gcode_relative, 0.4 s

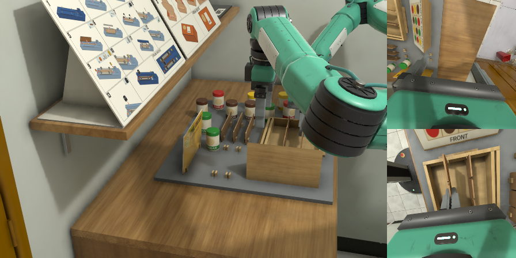R 456 -186 69, 1 31 -95, 100 0 1, 2. L 543 154 280, 0 0 -100, 0 100 0, 110. Base. Camera 425 1141 723, 25 -86 -44, -96 -27 -2

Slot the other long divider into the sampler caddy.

T1 G91 G1 X0.1 Y-2.4 Z-6.0 A-1.9 B0.2 C0.1 S0.4
T2 G91 G1 X0.1 Y0.3 Z-0.1
